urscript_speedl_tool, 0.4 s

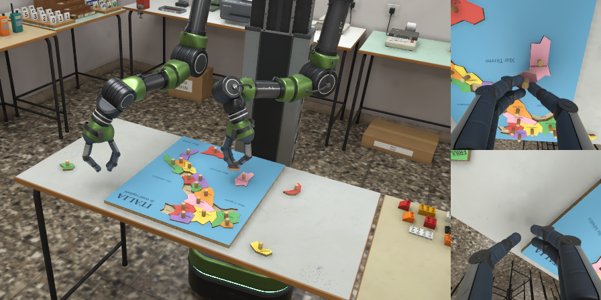R -326 753 1194, 7 100 -4, 92 -5 39, 15, tips 0 -17 145, 12 16 147, -12 16 147. L 77 743 1244, -9 100 1, 83 8 -56, 3, tips 0 11 145, 12 -12 147, -12 -7 146. Base. Camera 828, 3 49 87, 100 -6 0

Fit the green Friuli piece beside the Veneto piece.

speedl(in_tool([0.193, -0.135, -0.006, 0.00, -0.08, 0.05]), a=5) # right
rq_move(225) # right
set_thumb([0.000, 0.000, 0.000]) # right
set_index([0.000, 0.000, 0.000]) # right
set_middle([0.000, 0.000, 0.000]) # right
speedl(in_tool([-0.107, -0.189, 0.038, -0.03, 0.05, -0.07]), a=5) # left
rq_move(255) # left
set_thumb([0.000, 0.000, 0.000]) # left
set_index([0.000, 0.000, 0.000]) # left
set_middle([0.000, 0.000, 0.000]) # left
set_base([0.000, 0.000, 0.000])
